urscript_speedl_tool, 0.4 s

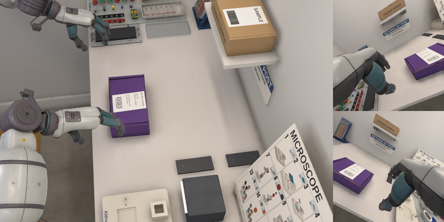R -196 952 619, 25 96 14, 94 -27 18, 99, tips 21 -2 153, 30 117 155, 6 118 154. L -259 977 1023, 28 96 -4, -95 27 -17, 59, tips 21 -19 153, 30 -98 155, 6 -98 155. Base. Camera 1132, 0 81 59, 100 0 0

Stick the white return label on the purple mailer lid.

speedl(in_tool([-0.001, -0.001, 0.001, 0.00, 0.00, 0.00]), a=5) # right
rq_move(43) # right
set_thumb([0.000, 0.000, 0.000]) # right
set_index([0.000, 0.000, 0.000]) # right
set_middle([0.000, 0.000, 0.000]) # right
speedl(in_tool([0.000, 0.000, 0.000, 0.00, 0.00, 0.00]), a=5) # left
rq_move(130) # left
set_thumb([0.000, 0.000, 0.000]) # left
set_index([0.000, 0.000, 0.000]) # left
set_middle([0.000, 0.000, 0.000]) # left
set_base([0.000, 0.000, 0.000])
